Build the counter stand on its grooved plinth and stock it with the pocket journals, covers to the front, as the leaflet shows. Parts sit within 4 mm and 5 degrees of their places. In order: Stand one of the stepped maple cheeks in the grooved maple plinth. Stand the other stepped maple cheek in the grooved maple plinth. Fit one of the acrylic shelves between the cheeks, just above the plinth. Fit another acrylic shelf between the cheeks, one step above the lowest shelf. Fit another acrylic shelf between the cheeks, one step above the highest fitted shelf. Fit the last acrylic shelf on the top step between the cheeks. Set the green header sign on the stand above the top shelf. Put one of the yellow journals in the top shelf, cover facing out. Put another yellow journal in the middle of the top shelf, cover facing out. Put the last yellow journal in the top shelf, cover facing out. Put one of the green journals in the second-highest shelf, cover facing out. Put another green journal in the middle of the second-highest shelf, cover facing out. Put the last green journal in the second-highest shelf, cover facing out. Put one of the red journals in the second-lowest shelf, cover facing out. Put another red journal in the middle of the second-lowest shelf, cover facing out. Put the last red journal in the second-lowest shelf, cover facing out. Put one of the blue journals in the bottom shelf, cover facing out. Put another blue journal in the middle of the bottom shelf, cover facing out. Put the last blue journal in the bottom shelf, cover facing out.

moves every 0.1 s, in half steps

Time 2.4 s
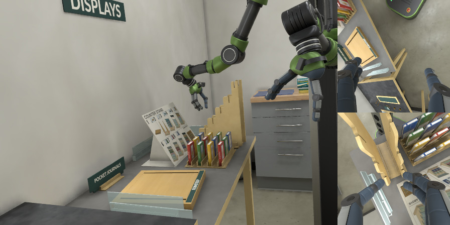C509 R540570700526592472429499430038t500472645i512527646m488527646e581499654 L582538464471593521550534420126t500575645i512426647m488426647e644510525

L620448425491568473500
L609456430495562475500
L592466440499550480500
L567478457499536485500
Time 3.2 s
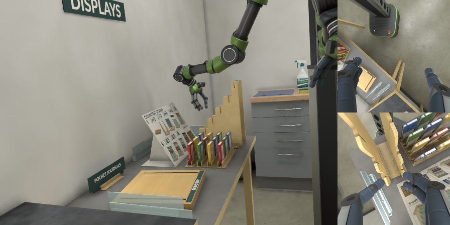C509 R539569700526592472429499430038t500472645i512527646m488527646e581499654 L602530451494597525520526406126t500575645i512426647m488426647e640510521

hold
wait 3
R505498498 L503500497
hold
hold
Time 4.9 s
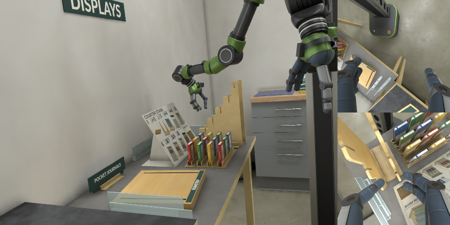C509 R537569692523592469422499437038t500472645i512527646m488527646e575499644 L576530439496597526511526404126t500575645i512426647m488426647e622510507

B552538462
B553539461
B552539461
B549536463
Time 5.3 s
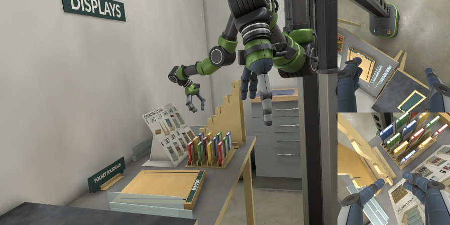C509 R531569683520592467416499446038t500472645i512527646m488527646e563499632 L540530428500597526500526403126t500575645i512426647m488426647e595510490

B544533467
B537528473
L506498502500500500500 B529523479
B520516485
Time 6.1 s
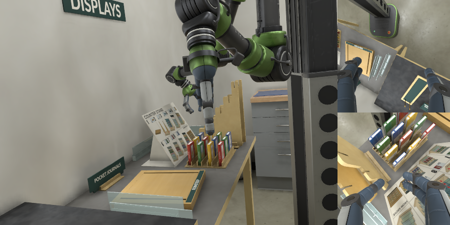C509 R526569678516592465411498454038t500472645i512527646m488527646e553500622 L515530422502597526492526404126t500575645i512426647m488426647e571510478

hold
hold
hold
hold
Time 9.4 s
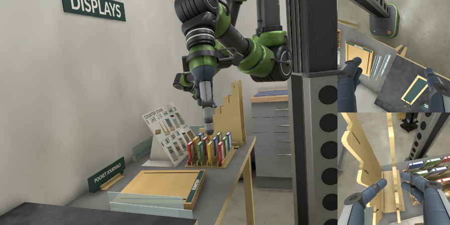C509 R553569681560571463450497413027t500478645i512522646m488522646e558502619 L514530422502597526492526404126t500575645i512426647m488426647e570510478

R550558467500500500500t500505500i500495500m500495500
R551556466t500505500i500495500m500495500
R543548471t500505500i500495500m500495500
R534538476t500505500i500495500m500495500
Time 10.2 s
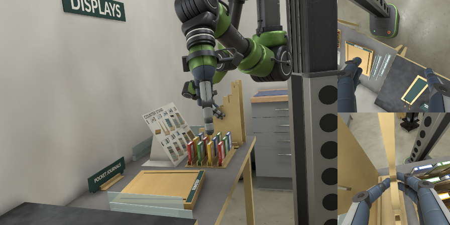C509 R563581674560571463450497413006t500489646i512511647m488511647e563505614 L514530422502597526492526404126t500575645i512426647m488426647e570510478

Rt500515492i500489495m500489495
Rt500524485i500481490m500481490
Rt500526483i500478488m500478488
Rt500526485i500478489m500478489
hold
R501494498t500525485
R501478498
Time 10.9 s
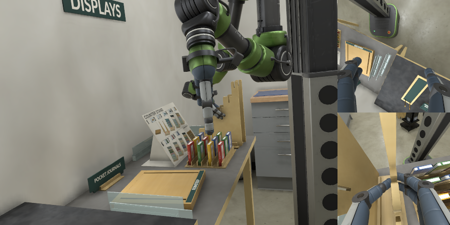C509 R563581674560571463450497413003t500491644i512510646m488510646e563505614 L514530422502597526492526404126t500575645i512426647m488426647e570510478

R501456498
R503432499499498502500
R502412494497492503500
R499390485490480509500
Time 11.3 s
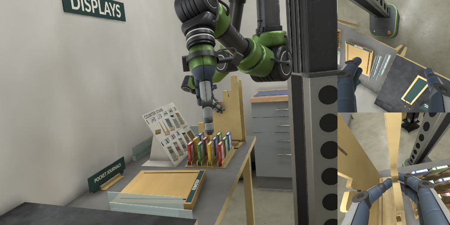C509 R563571674560571463452495412003t500491644i512510646m488510646e565506610 L514530422502597526492526404126t500575645i512426647m488426647e570510478

R495376468483468517500
R485382441473454526500
R476400414463444531500
R464430389457442531500
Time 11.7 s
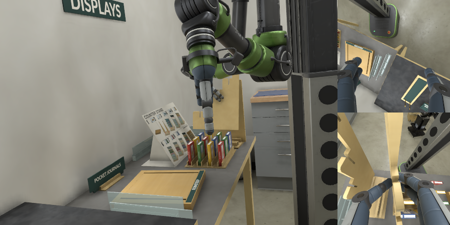C509 R560554665558574467476477406003t500491644i512510646m488510646e572509598 L514530422502597526492526404126t500575645i512426647m488426647e570510478

R455460374455446530500
R447488367454456526500
R442508368456468520500
R440520369460482517500
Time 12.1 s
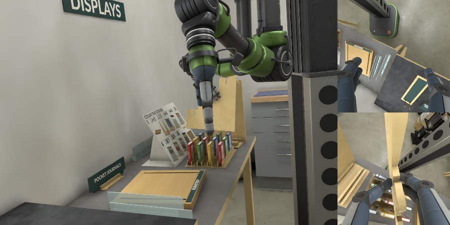C509 R553551647557574465501456410003t500491644i512511646m488510646e579510588 L514530422502597526492526404126t500575645i512426647m488426647e570510478

R436528372463492514500
R431532374467504513500
R429532376470512512500
R426532377474522512500
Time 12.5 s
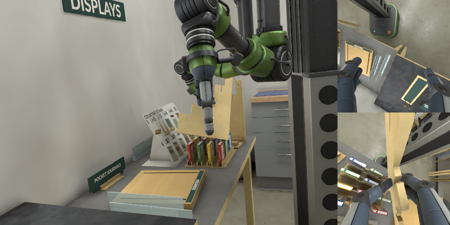C509 R541556624552570451507440421003t500491644i512511646m488511646e582510586 L514530422502597526492526404126t500575645i512426647m488426647e570510478

R430530384479526511500t500524486i500477488m500477488
R448522415485522507500
hold
hold
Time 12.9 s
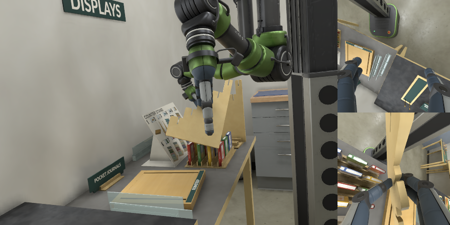C509 R533560611544568441501434425003t500491644i512511646m488510646e582510586 L514530422502597526492526404126t500575645i512426647m488426647e570510478

R496502494
hold
hold
R476508466496514505500
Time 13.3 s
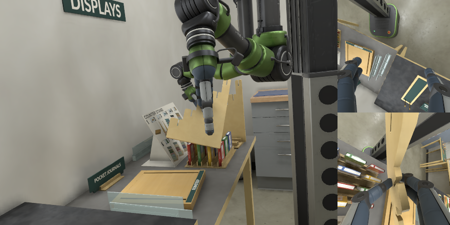C509 R533560611543568440501433425003t500491644i512511646m488510646e582510586 L514530422502597526492526404126t500575645i512426647m488426647e570510478

R452516429491526507500
R431524400488538508500
R422526388488546508500t500523487
R418526387490552509500
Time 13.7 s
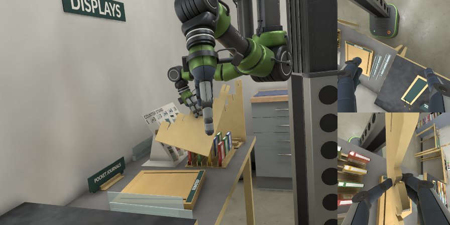C509 R522564596528566430489430430003t500491644i512511646m488510646e582510586 L514530422502597526492526404126t500575645i512426647m488426647e570510478

R416526386492556510500
R416524386492558510500
R415524385494560511500
R415522385496564511500
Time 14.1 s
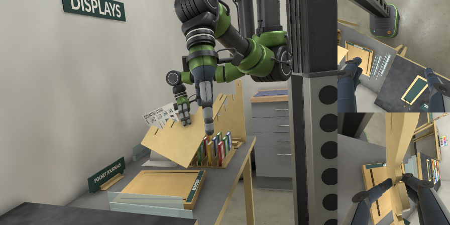C509 R509568580505565424474427437003t500491644i512511646m488510646e584510586 L514530422502597526492526404126t500575645i512426647m488426647e570510478

R412522386497566509500
R412520386497570508500
R412518386497572508500
R409516388500574506500
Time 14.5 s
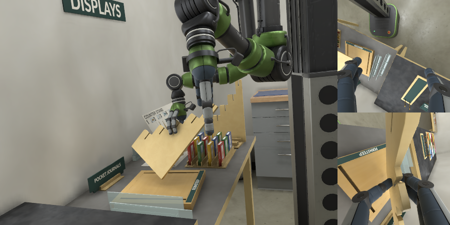C509 R493572559472564428454425452003t500491644i512511646m488510646e586510587 L514530422502597526492526404126t500575645i512426647m488426647e570510478

R409514388500576506500
R405512388500578506500
R405510388500580504500t500523488i500476487
R401504389499584504500
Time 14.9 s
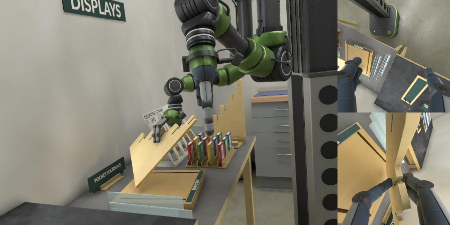C509 R477575542444564447440425473003t500491644i512511646m488510646e581510588 L514530422502597526492526404126t500575645i512426647m488426647e570510478

R400498390499588504500
R400490395495590502500
R404480403494592500500
R414468415490590498500
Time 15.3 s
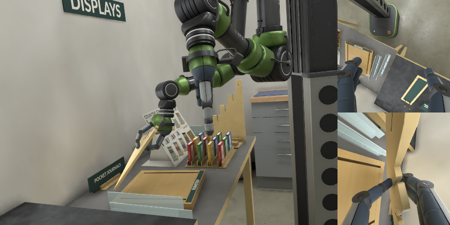C509 R460574527425563479435424506003t500491644i512511646m488510646e567509581 L514530422502597526492526404126t500575645i512426647m488426647e570510478

R426458428484590496500
R448452445476588495500
R468448454469586497500
R491450460462582499500
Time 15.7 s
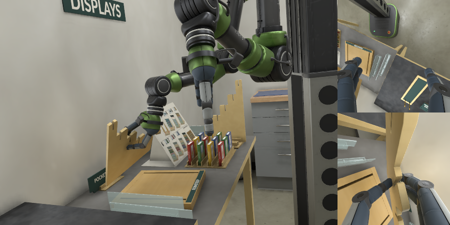C509 R451567518424564509445429545003t500491644i512511646m488510646e555505571 L514530421502597526492526404126t500575645i512426647m488426647e570510478

R508456460455580500500
R522464459450576507500
R529474455448574513500
R536484456450574520500
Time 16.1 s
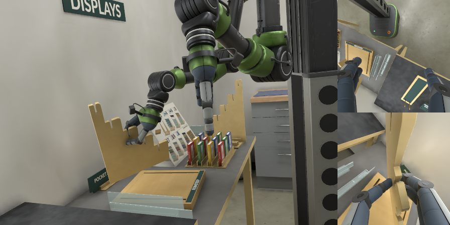C509 R454562512428566523474444579003t500491644i512511646m488510646e555505568 L514530422502597526492526404126t500575645i512426647m488426647e570510478

R538494454452574527500
R539506459456572533500
R535518462462566535500
R528526470469556533500
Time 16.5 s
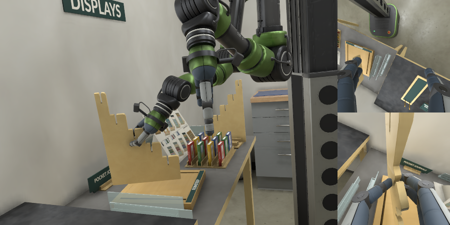C509 R459563507429561535511461591003t500491644i512511646m488510646e559505565 L514530422502597526492526404126t500575645i512426647m488426647e570510478

R519528477477542528500
R511520487484526520500
Rt500522489m500477487
R504502500
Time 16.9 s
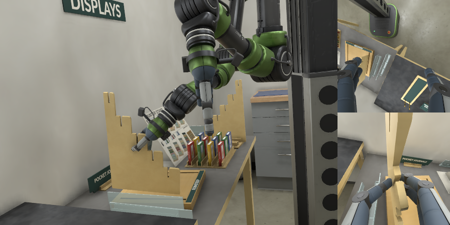C509 R461567504429557542533473591003t500491644i512511646m488510646e558503560 L514530422502597526492526404126t500575645i512426647m488426647e570510478

hold
hold
hold
R504504501504502500500
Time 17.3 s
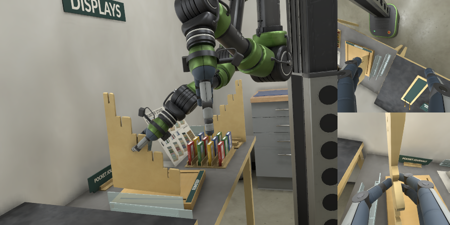C509 R461567504429557542533474591003t500490644i512510646m488510646e558503560 L514530422502597526492526404126t500575645i512426647m488426647e570510478

R504512501506504500500
R504518501509506499500
R503520503509506499500
R504520501510506502500
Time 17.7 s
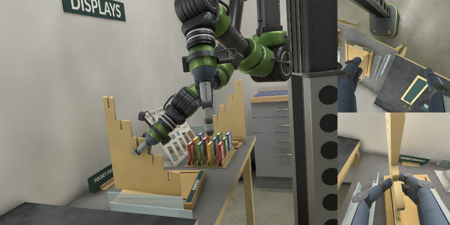C509 R461570504431555547536470588003t500490644i512510646m488510646e556502557 L514530422502597526492526404126t500575645i512426647m488426647e570510478

R504520501510506502500
R503514497
R502508494
R502504490
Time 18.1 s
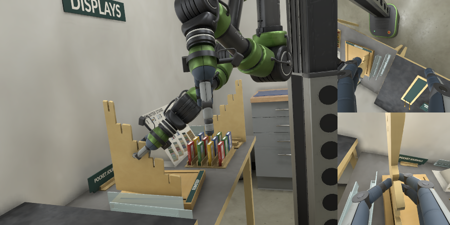C509 R461573503431552550538467586003t500490645i512510646m488510646e553499553 L514530422502597526492526404126t500575645i512426647m488426647e570510478

R502502494498500499500
R511502517484498503500
R519502541471496504500
R526504552466494505500
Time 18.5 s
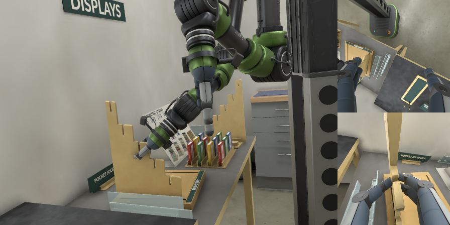C509 R462574506431556545537475589003t500490645i512510646m488510646e555501556 L514531421502596526492526404126t500575645i512426647m488426647e570510478

R527504548471496504500
R524506539476496502500
R520506531480498501500
R516504521
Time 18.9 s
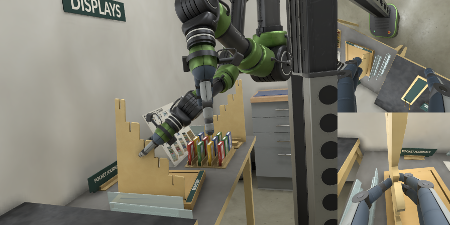C509 R466575512429561535535488593003t500490645i512510646m488510646e563506568 L514530422502597526492526404126t500575645i512426647m488426647e570510478

R510500512494500500500
Ri500476486
hold
hold
hold
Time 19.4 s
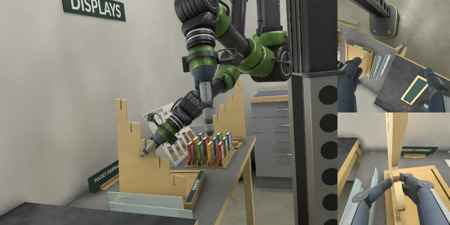C509 R466575512429562534535489593003t500490645i512510646m488510646e565507571 L514530422502597526492526404126t500575645i512426647m488426647e570510478

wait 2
R503498503
hold
R502498505
hold
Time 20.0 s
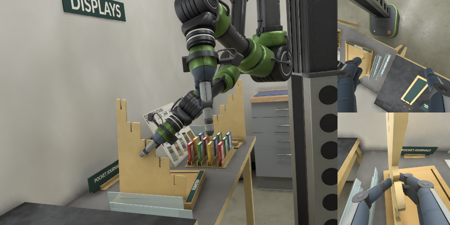C509 R466575513429562534535489593003t500490645i512510646m488510646e565507571 L514530422502597526492526404126t500575645i512426647m488426647e570510478

hold
hold
R497502503500500496500
R490506505498500493500
R485510507500500489500
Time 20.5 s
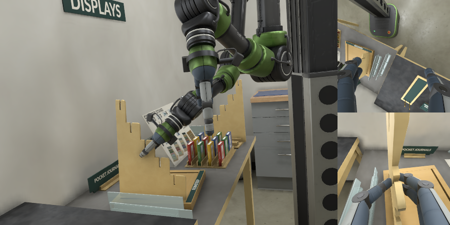C509 R466576513430563534535489593003t500490645i512510646m488510646e565507571 L514530422502597526492526404126t500575645i512426647m488426647e570510478

R482514508498500489500
R484518509500500489500
R488522508499500491500
R493518506
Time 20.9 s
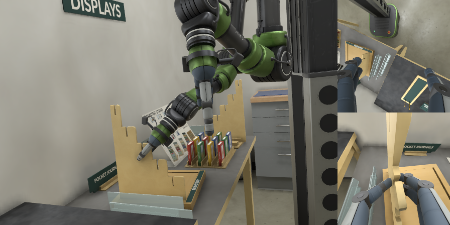C509 R463579514434567533534488593003t500490645i512510646m488510646e562506569 L514530422502597526492526404126t500575645i512426647m488426647e570510478

hold
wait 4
Rt500520490i500477487m500480489
Rt500515494i500481490m500484492
Rt500509497i500486493m500489495
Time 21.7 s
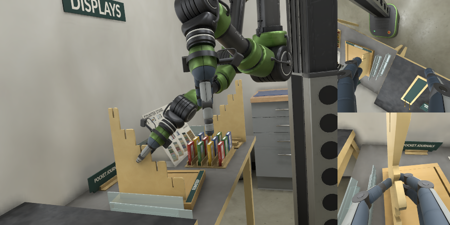C509 R462581514435568533534488593004t500489645i512510646m488510646e561506569 L514530422502597526492526404126t500575645i512426647m488426647e570510478

Rt500507498i500488494m500491496
Rt500506498i500491496m500493497
Rt500505498i500493497m500495498
Rt500504499i500495498m500496499
Ri500496498m500497499
Rt500499500i500501500m500501500
hold
Rt500499500i500501500m500501500
Rt500499500i500501500m500501500
hold
Rt500499500i500501500m500501500
hold
Rt500499500i500501500m500501500
Ri500501500m500501500
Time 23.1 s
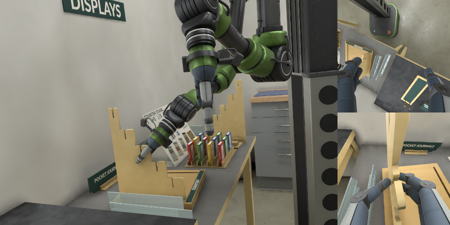C509 R462581514435568533534487593011t500485646i512514647m488513647e561506569 L514530422502597526492526404126t500575645i512426647m488426647e570510478

Rt500499500
Ri500501500m500501500
Rt500499500
Ri500501500m500501500
Rt500499500
Ri500501500m500501500
Rt500497500i500503500m500504500
Rt500489500i500511500m500512500
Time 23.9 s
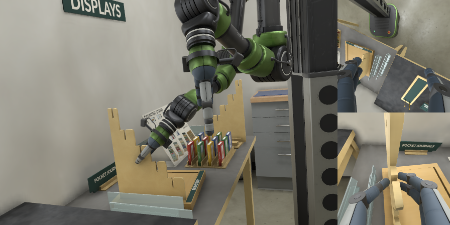C509 R462581514435568533534487593018t500482646i512517647m488516647e561506569 L514530422502597526492526404126t500575645i512426647m488426647e570510478

Rt500489500i500511500m500512500
hold
hold
hold
R504496500
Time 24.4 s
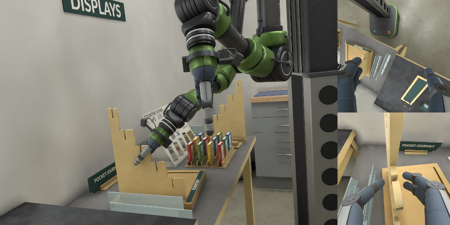C509 R462581514435568533534487593038t500472646i512527647m488527647e561506569 L514530422502597526492526404126t500575645i512426647m488426647e570510478

R515484493
R531468486
R546452479
R558440475498498499500
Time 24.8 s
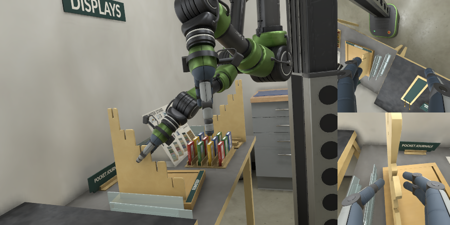C509 R466577512435568533534488593038t500472646i512527647m488527647e563507570 L514530422502597526492526404126t500575645i512426647m488426647e570510478

R567434476500494496500
R569432485502488490500
R568444525508474477500
R565460571515458465500
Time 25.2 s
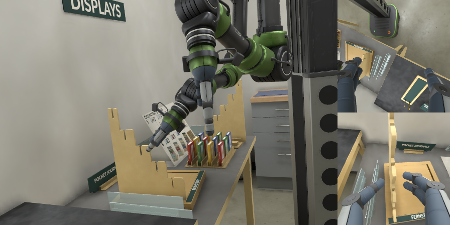C509 R476567510436571530528485595038t500472646i512527647m488527647e570509576 L514530422502597526492526404126t500575645i512426647m488426647e570510478

R555480612519448460500
R547496633519442460500
R537508642519440466500
R532516644519440471500
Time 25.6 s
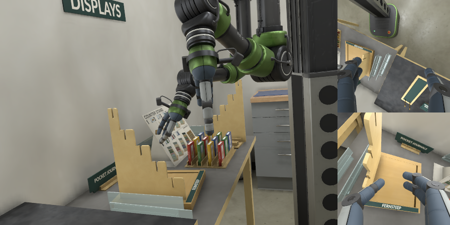C509 R484566529445581521496472596038t500472646i512527647m488527647e580510588 L514530422502597526492526404126t500575645i512426647m488426647e570510478

R528522645520440475500
R525526646519438477500
R524528648520434482500
R524528648519432484500
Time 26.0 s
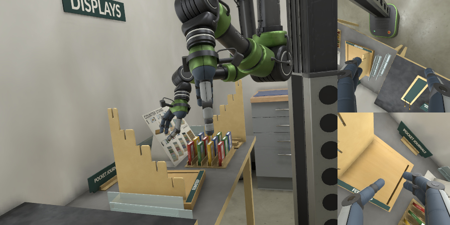C509 R487569549450586514465466587038t500472646i512527647m488527647e589509591 L514530422502597526492526404126t500575645i512426647m488426647e570510478

R524528648518428487500
R526528648517426489500
R530526650518424492500
R536524652517422494500
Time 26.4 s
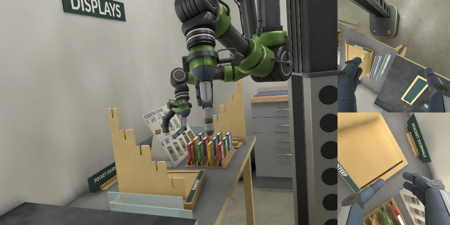C509 R491574575453588500429462559038t500472646i512527647m488527647e591509588 L514530422502597526492526404126t500575645i512426647m488426647e570510478

R540518651516422497500
R544512651513422499500
R551506649512424502500
R558498647509428503500
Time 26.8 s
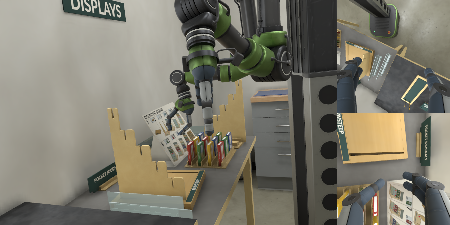C509 R497576598455588486412459522038t500472646i512527647m488527647e589509585 L514530422502597526492526404126t500575645i512426647m488426647e570510478

R564492645509432505500
R569486643507434505500
R574480640503438503500
R576476639501442503500
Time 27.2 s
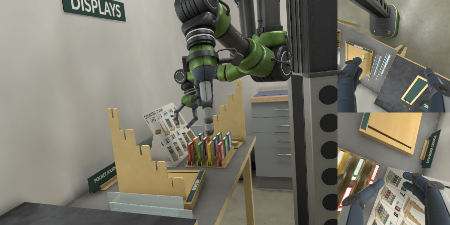C509 R507574620460587472411455489038t500472646i512527647m488527647e584510584 L514530422502597526492526404126t500575645i512426647m488426647e570510478

R577474637499444502500
R578472635498446499500
R578472635495448496500
R580470636495450492500
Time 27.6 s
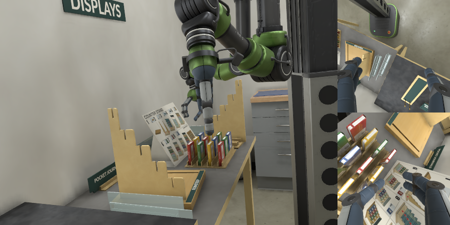C509 R519570640469586459419453465038t500472646i512527647m488527647e577510590 L514530422502597526492526404126t500575645i512426647m488426647e570510478

R580470636494452487500
R579470634495454483500
R579472634497456480500
R576474635496456475500
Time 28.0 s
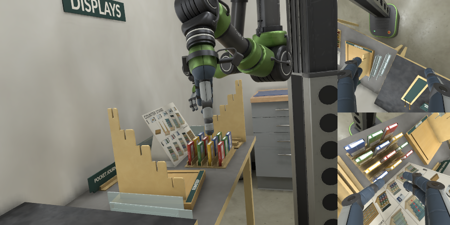C509 R530566658484585450426456449038t500472646i512527647m488527647e570508605 L514530422502597526492526404126t500575645i512426647m488426647e570510478

R576476635498458470500
R576478635498458465500
R577482633501458458500
R578486629502458454500
